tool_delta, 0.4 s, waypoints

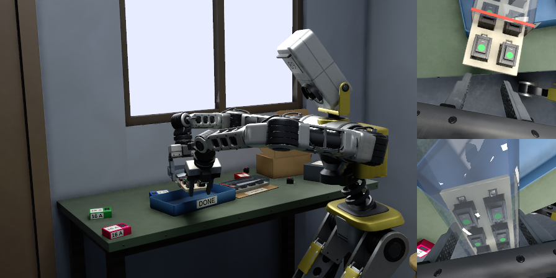R -91 429 1787, 8 97 -24, 96 0 29, 89. L -41 439 1616, -14 88 45, 96 0 30, 50. Base. Camera 557, 0 16 99, 100 3 0

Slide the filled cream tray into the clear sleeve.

R500500500500500500497 L527501513500500500500 B500500500
